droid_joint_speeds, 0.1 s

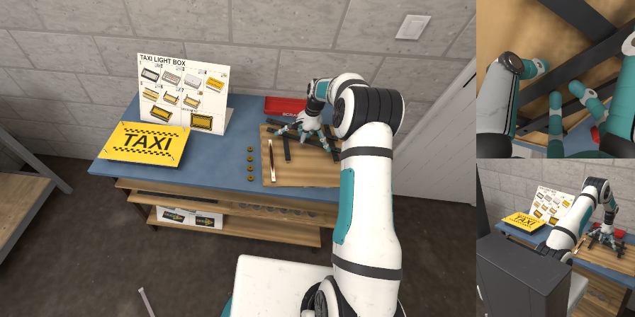R joints -1 55 70 0 55 16, 726 9 42, 0 0 -100, 96 -27 0, 36, tips 0 -26 147, 113 -37 129, 15 21 147, -16 21 147, -111 -36 131. Torso joints 718. Base. Head 8 53. Camera 17 197 796, 59 8 -80, 14 -99 0

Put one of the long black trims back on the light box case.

[0.00, 0.02, -0.02, 0.00, 0.00, 0.00, 0.77, 0.000, 0.000, 0.000, 0.000, 0.000, 0.000, 0.000, 0.000, 0.000, 0.000, 0.000, 0.000, 0.000, 0.000, 0.000, 0.000, 0.000, 0.000, 0.00, 0.00, 0.00]
